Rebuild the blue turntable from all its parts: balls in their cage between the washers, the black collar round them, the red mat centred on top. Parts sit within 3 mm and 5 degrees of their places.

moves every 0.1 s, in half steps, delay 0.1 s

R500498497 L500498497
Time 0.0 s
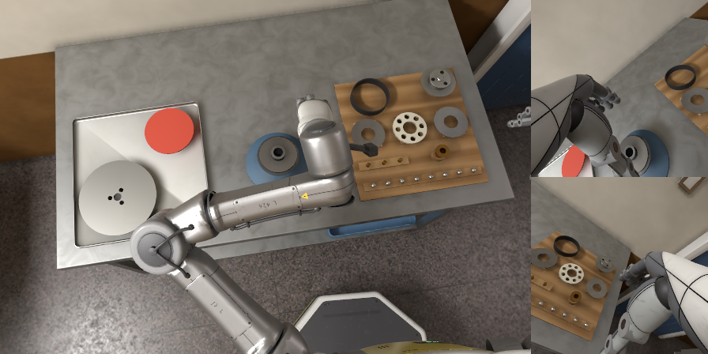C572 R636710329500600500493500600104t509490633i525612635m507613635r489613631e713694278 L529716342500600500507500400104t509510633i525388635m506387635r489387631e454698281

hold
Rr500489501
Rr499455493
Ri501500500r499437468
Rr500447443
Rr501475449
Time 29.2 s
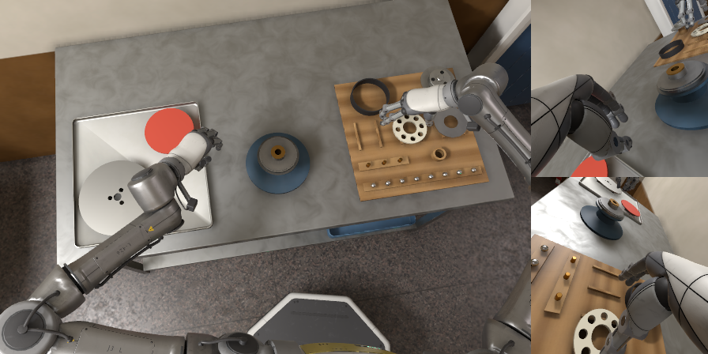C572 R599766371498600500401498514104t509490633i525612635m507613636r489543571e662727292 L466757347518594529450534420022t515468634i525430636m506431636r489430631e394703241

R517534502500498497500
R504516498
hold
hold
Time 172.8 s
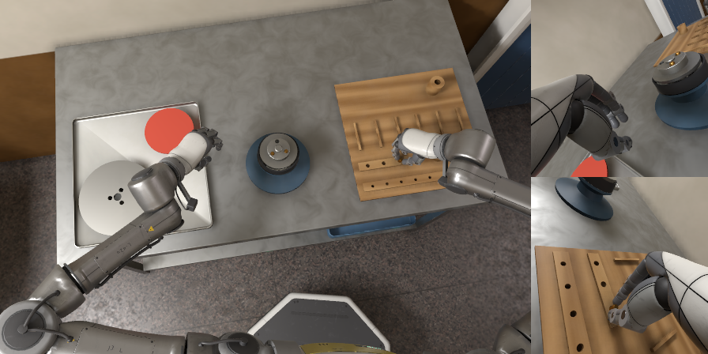C572 R593777349500600500420500560000t516538635i518561637m507547580r489543571e679720276 L466757347518594529450534420022t515468634i525430636m506431636r489430631e395702241

Rt501507497i501492496m500500497r500500498
Rt501510496i502490495r500500497
Rt501510497m500500496r500500497
Rt501509498m500500497r500500497
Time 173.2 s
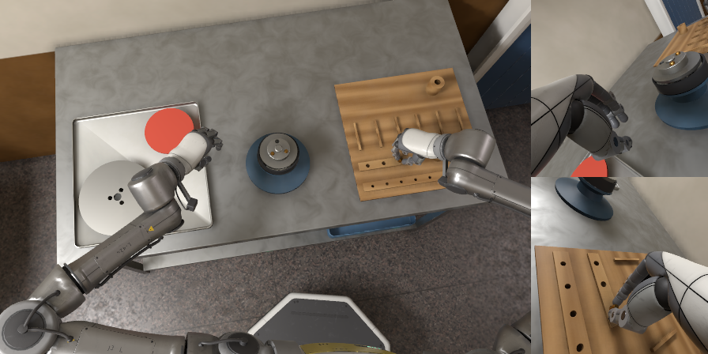C572 R593777349500600500420500560000t517539634i518560635m507547577r489543568e679720276 L466757347518594529450534420022t515468634i525430636m506431636r489430631e395702241

R500496497t501509498i501490497m500500497r500500497
R500484497t501509497m500500497r500500497e499488502
R498466499500496500500e499478502
R493444499500492500500t501509497m500500497r500501497e491468508
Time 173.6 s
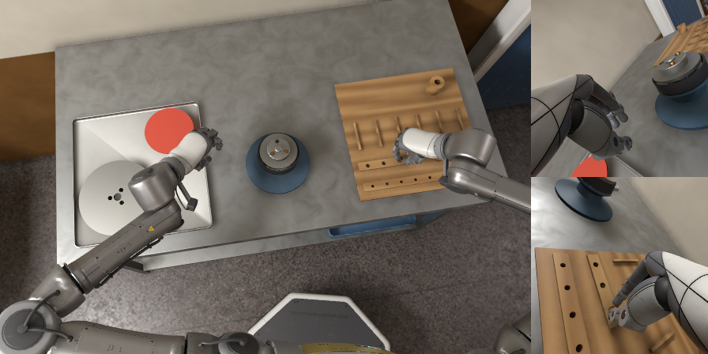C572 R593774349500600500419500559000t517539634i518560636m507547574r489543565e679718276 L466756347518594529450534420022t515468634i525430636m506431636r489430631e395702241

R482430500500488500500
R459422501500484500500t501509497m500500497r500501497
R435422502500478500500
R415440503500474500500t501509497m500500497r500501498
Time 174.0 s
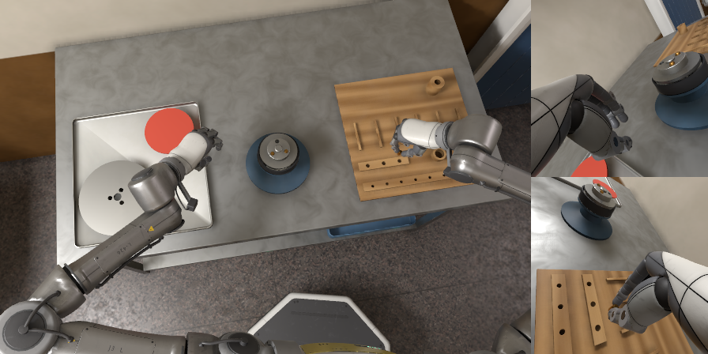C572 R585759349500600500413500549000t517539634i518560636m507547570r489545561e674711281 L466756347518594529450534420022t515468634i525430636m506431636r489430631e395702241

R405456505500474500500
R398470504500472500500e425492565
R395478505500470500500t501509498m500501499r500501500e418492564
R395482505502470501500
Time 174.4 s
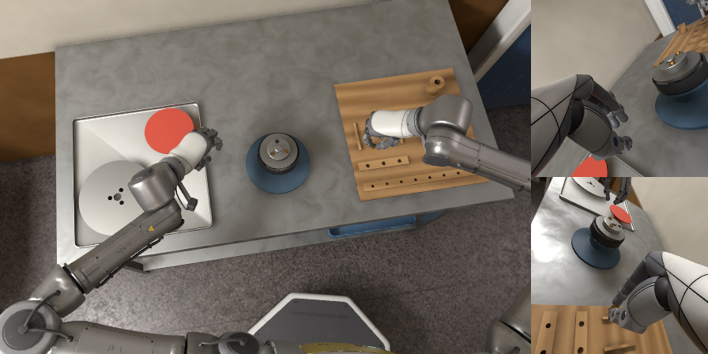C572 R564752351501600500405501530000t517539634i518560636m507548568r489546560e659709293 L466757348518594529450534420022t515468634i525430636m506431636r489430631e395702241

R395484505502470501500
R395484505502472501500
R395486505500472500500
R395484505502472501500e396496540
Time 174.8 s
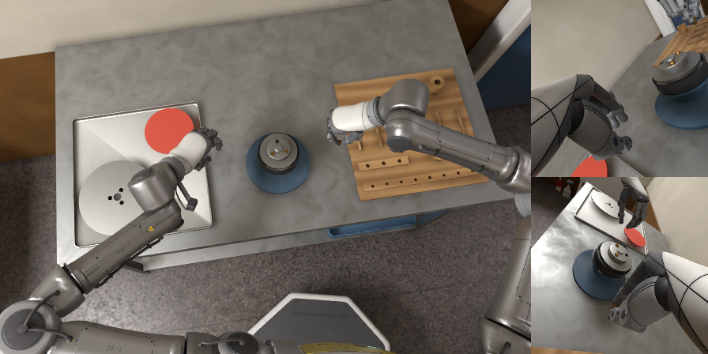C572 R542749352501600500400501510000t517539634i518560636m507548568r489546560e639709304 L466757347518594529450534420022t515468634i525430636m506431636r489430631e395702241

R395484505502474501500
R397484506502476501500
R398486504502478501500
R408492502502482501500
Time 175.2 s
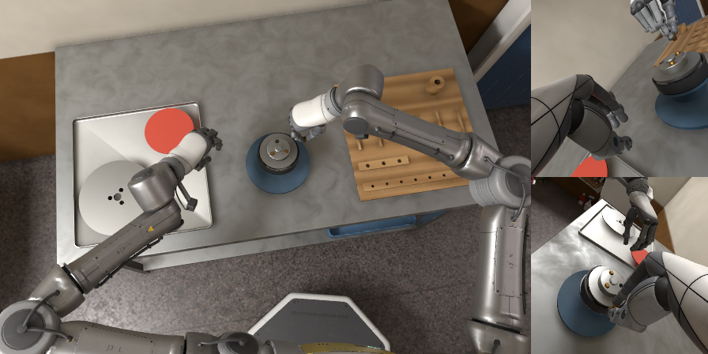C572 R522747354500600500400500493000t517539634i518560636m507548568r489546560e622709309 L465757347518594529450534420022t515468634i525430636m506431636r489430631e395702241

R425500501502486501500
R452510501
R476518500502498501500
hold
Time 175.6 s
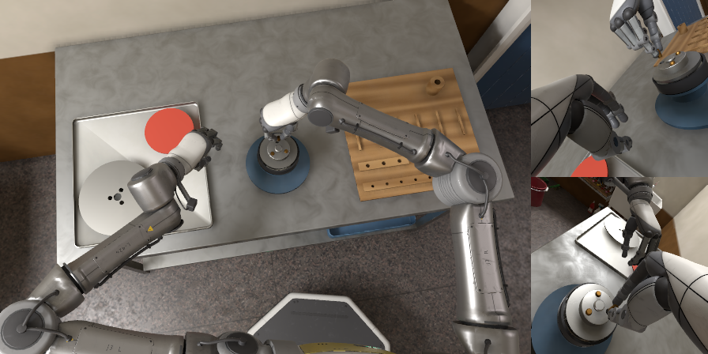C572 R507749354500600500401500485000t517539634i518560636m507548568r489546560e603710312 L465757347518594529450534420022t515468634i525430636m506431636r489430631e395702241

R501504498
Re494494500
hold
hold
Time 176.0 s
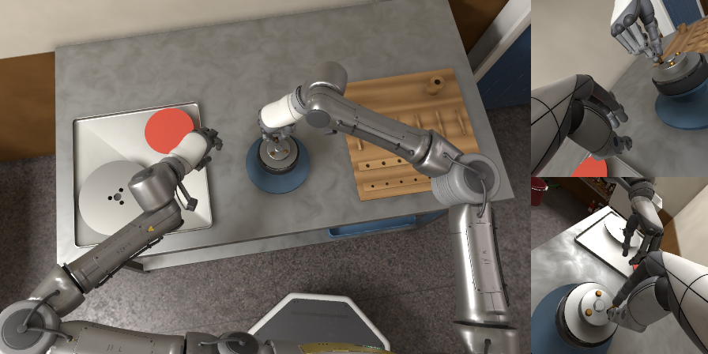C572 R507750354500600500401500485000t517539634i518560636m507548568r489546560e603710312 L466757347518594529450534420022t515468634i525430636m506431636r489430631e395702241

hold
R504500498
R503502497
R503502497
R503504497
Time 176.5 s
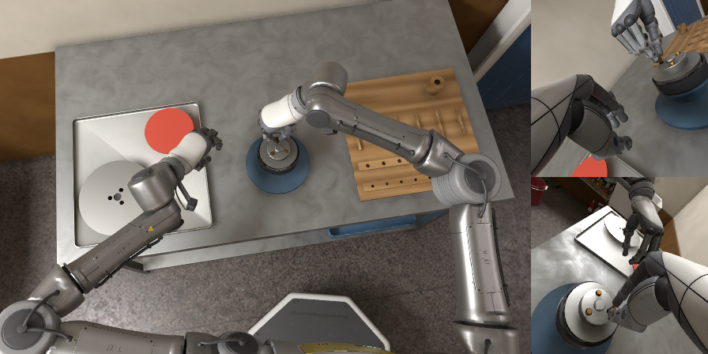C572 R507750354500600500401500485000t517539634i518560636m507548568r489546560e603710312 L466757347518594529450534420022t515468634i525430636m506431636r489430631e395702241

R501506498
R501506498
R503504497
Rt501509497
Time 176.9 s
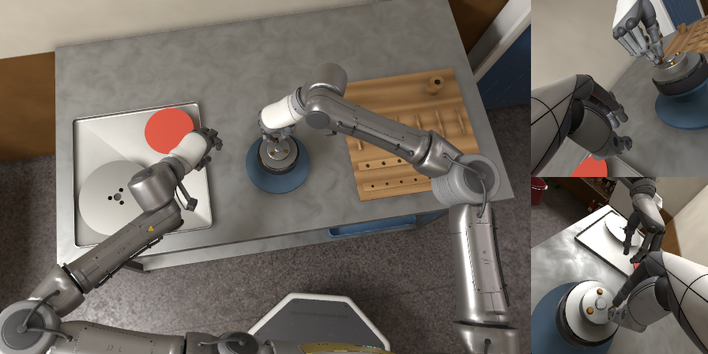C572 R507752355500600500401500485000t517539634i518560636m507548568r489546560e603711312 L466757347518594529450534420022t515468634i525430636m506431636r489430631e395702241

hold
hold
R501498498t500505499i501495499
R501500498t500500501i500499500
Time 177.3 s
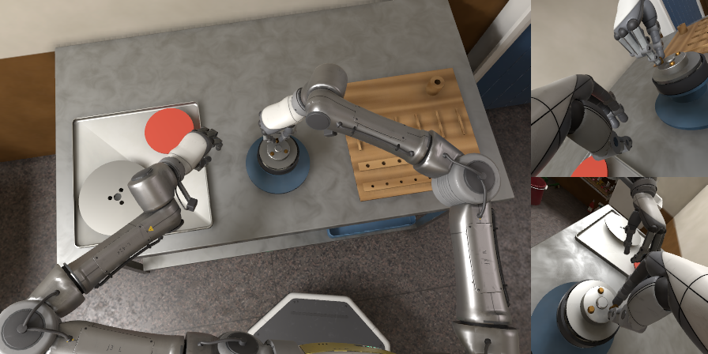C572 R508752354500600500401500485000t517539634i518560636m507548568r489546560e604711312 L466757347518594529450534420022t515468634i525430636m506431636r489430631e395702241

Rt500499500i500501500
hold
Rt500499499i500501499
hold
